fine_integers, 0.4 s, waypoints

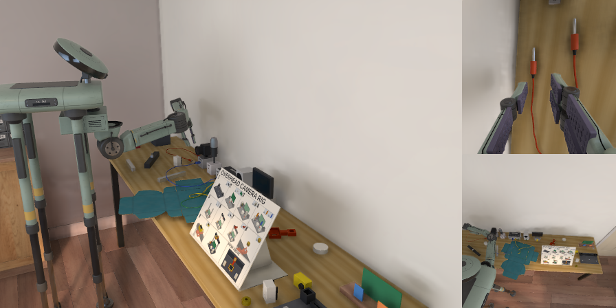R 701 430 96, 29 -8 -95, -93 -27 -26, 33. Base. Camera 226 -1933 796, 28 91 -31, 95 -30 0
70097,43001,9605,-23784,18202,-4360,3300,0,0,0

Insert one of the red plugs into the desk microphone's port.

71899,43766,7320,-23695,18090,-4419,3300,-37,33,-1
